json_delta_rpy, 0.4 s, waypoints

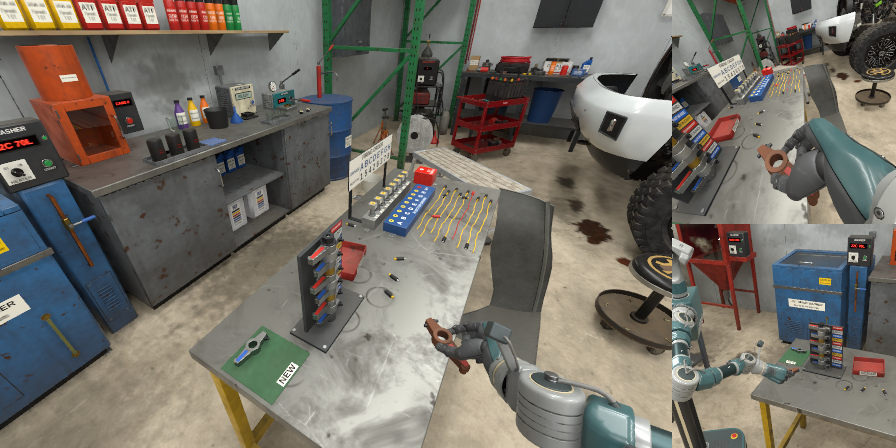R 512 -227 992, 51 57 -64, 75 -67 0, 17, tips 14 24 124, 15 68 125, 6 45 63, -10 42 56, -22 42 51. Base. Camera 141 -8 1509, 84 0 -55, 0 -100 -1

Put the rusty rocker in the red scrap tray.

{"arm": {"position": {"x": -0.2, "y": 0.7, "z": 0.2}, "rotation": {"roll": 0.0, "pitch": 0.0, "yaw": -0.3}, "grip": 0.02, "thumb": {"thumb_x": 3.9, "thumb_y": 26.9, "thumb_z": -8.9}, "index": {"index_x": 4.7, "index_y": -26.8, "index_z": -9.9}, "middle": {"middle_x": 0.0, "middle_y": -0.7, "middle_z": -0.3}, "ring": {"ring_x": 0.4, "ring_y": -1.2, "ring_z": 1.4}, "little": {"little_x": 0.5, "little_y": -0.4, "little_z": 0.2}}, "base": {"forward": -10.5, "left": -28.1, "turn_left": 2.7}}
